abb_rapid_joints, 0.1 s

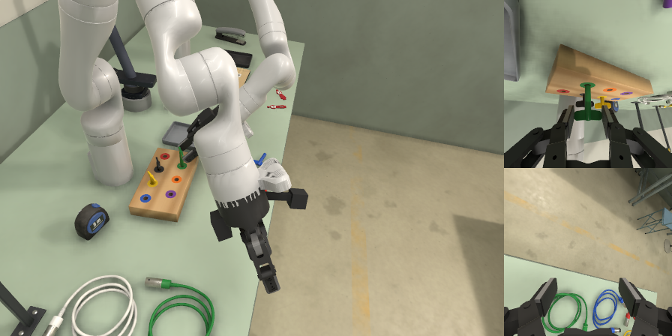R joints -23 19 20 114 -27 17 82, 480 -659 211, 42 -32 -85, 21 -88 44, 85. L joints 39 69 -30 59 -25 65 111, 254 -285 91, -67 -39 -63, 50 -87 0, 41. Camera 442 -947 717, -2 71 -71, 99 11 9
T_ROB_R: MoveAbsJ [-23.0,19.3,20.0,113.9,-27.1,17.4,81.6], vmax, fine, tool0;
T_ROB_R: g_MoveTo 85.3;
T_ROB_L: MoveAbsJ [38.7,68.7,-30.0,59.4,-25.2,65.1,110.6], vmax, fine, tool0;
T_ROB_L: g_MoveTo 40.8;

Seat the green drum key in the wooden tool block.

T_ROB_L: MoveAbsJ [38.7,69.2,-30.0,59.4,-25.1,64.7,110.8], vmax, fine, tool0;
T_ROB_L: g_MoveTo 33.0;
